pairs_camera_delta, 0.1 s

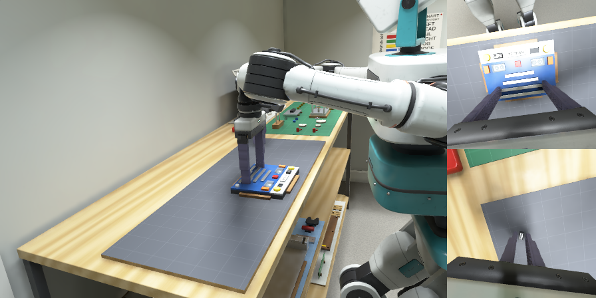R 137 -31 1296, 8 95 31, 70 17 -70, 22. L 87 65 980, 8 95 31, -41 31 -86, 113. Base. Camera 408, -8 -95 -31

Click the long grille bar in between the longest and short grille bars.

R: position x=-1 y=+3 z=+2 rotation rx=-0.1 ry=+0.0 rz=-0.1 | L: position x=+0 y=+1 z=+0 rotation rx=-0.1 ry=+0.2 rz=-0.2 grip=-10 | base forward=+0 left=+0 turn_left=+0.0
